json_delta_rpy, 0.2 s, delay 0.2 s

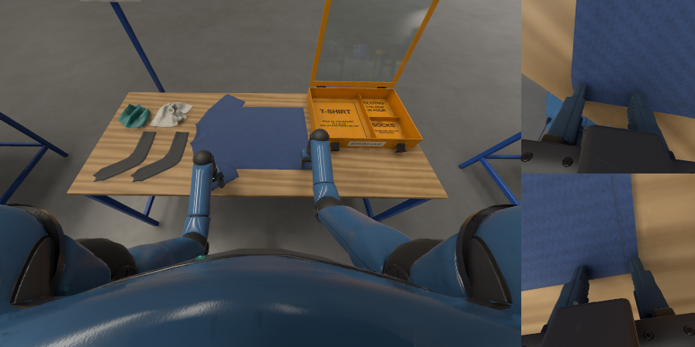R 591 -246 20, 0 0 -100, -1 -100 0, 50. L 481 222 20, 0 0 -100, 52 -85 0, 50. Base. Head 0 60. Camera 97 0 800, 50 0 -87, 0 -100 0

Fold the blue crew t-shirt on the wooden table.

{"right": {"position": {"x": 0.1, "y": -0.4, "z": -3.9}}, "left": {"position": {"x": 0.2, "y": 0.0, "z": -1.8}}}
